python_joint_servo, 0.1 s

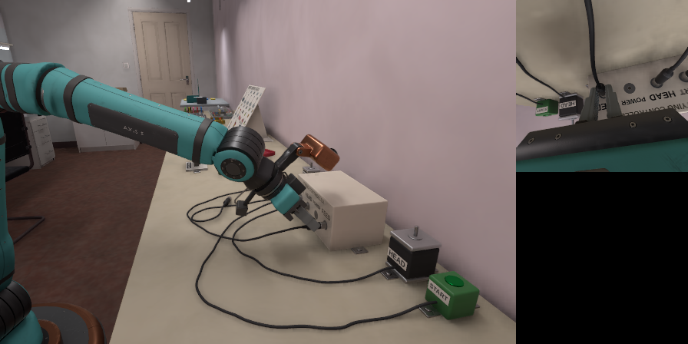R joints 25 10 99 24 32 -35, 831 -301 60, 68 -7 -73, 10 99 0, 14. Camera 544 -814 369, 29 90 -32, 95 -31 -1
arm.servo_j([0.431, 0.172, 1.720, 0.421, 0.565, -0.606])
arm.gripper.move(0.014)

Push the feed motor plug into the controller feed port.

arm.servo_j([0.435, 0.163, 1.740, 0.469, 0.535, -0.654])
arm.gripper.move(0.000)
